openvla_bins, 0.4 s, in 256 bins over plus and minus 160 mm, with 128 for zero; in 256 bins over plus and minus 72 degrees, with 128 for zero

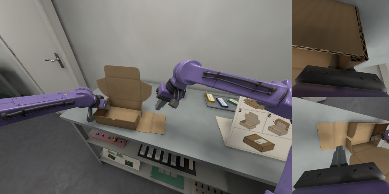R 59 46 472, -38 62 68, -92 -28 -26, 0. L -253 67 623, 12 32 94, -98 -13 17, 13. Base. Camera 455, 0 -80 -60

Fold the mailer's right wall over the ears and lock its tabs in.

180 165 141 135 119 165 0 126 129 129 125 135 119 19 128 128 128
